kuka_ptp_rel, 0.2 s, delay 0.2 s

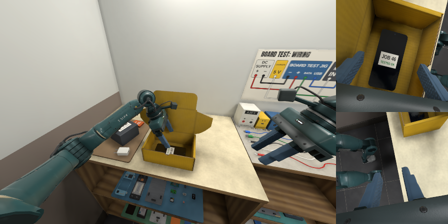R joints 62 54 -31 120 -71 102 -24, 365 -180 226, -1 50 -86, 100 0 -1, 35. L joints 59 30 -45 95 -101 97 -36, 495 97 107, 2 -44 -90, -100 -4 0, 94. Torso joints 338. Base. Camera 118 19 470, 84 18 -51, 21 -98 0

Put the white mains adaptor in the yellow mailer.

L: PTP_REL {A1 -3.02, A2 5.58, A3 2.35, A4 6.31, A5 -2.24, A6 -1.32, A7 12.06}
L: GRIP(95.5)
